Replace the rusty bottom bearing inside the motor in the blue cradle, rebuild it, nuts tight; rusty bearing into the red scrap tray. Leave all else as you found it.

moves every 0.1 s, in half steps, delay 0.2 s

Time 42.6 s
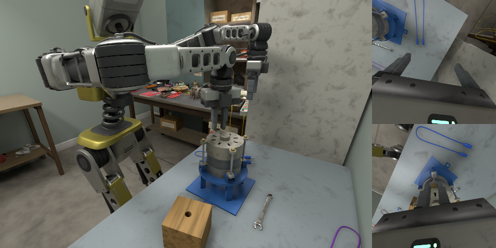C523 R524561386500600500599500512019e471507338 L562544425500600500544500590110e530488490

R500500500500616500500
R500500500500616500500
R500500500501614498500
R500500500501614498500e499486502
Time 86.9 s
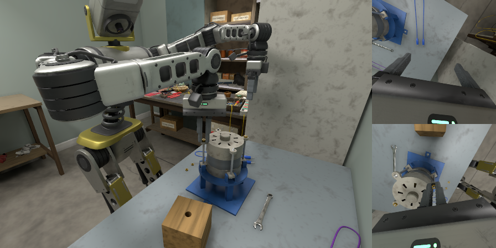C523 R511562368500600500401500512009e455514322 L562544425500600500544500590110e530487489

R500500500500454500500
R500500500500414500500
R500500500500396500500
R500500500500392500500
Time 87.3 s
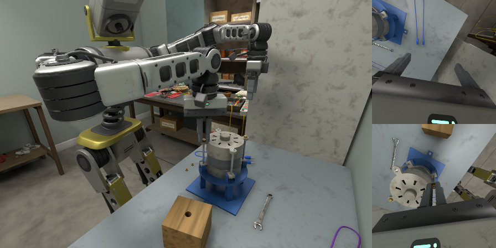C523 R511562368500600500401500488009e455514322 L562544425500600500544500590110e530487489

R500500500500390500500
R500500500500390500500
R500500500500392500500
R500500500500392500500
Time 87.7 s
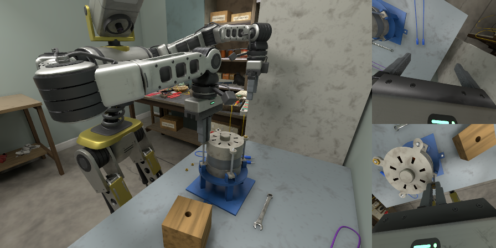C523 R511562368500600500441500419009e455515322 L562544425500600500544500590110e530487489

R498500499500390500500
R498500499500390500500
R498500499500392500500e501490498
R498500499500392500500
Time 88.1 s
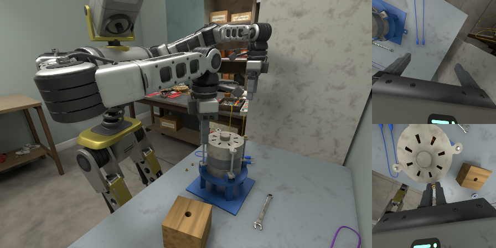C523 R511562368500600500519500402009e455515322 L562544425500600500544500590110e530487489

R498500499500392500500
R498500499500390500500
R498500499500390500500
R500500497498392499500
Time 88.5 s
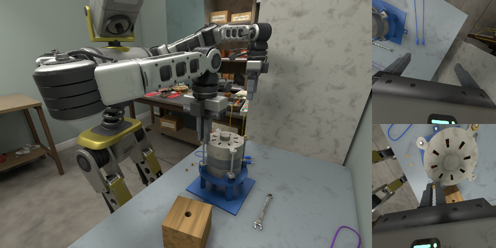C523 R511562368500600500585500447009e455514322 L562544425500600500544500590110e530488489

R500500497498392499500
R500500497500390500500
R500500497499390502500
R500498497500392500500
